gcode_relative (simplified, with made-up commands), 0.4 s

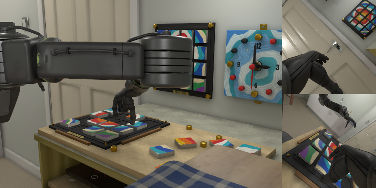R 432 -158 74, 1 0 -100, 0 100 0, 37, tips 13 5 105, 13 73 105, 6 37 57, -8 33 50, -19 35 45. L 500 380 130, 71 0 -71, -71 0 -71, 81, tips 13 10 103, 18 -89 104, 3 -90 105, -11 -90 102, -24 -88 86. Base. Camera -187 -801 344, 72 66 -21, 68 -74 -1

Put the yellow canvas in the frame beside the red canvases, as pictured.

T1 G91 G1 X-32.2 Y-81.5 Z4.3 A-0.3 B0.2 C0.4 S38.1
T1 M100 (middle) 0.0 0.0 2.9
T1 M100 (ring) 0.1 -0.3 1.3
T1 M100 (little) 0.5 -1.0 4.0
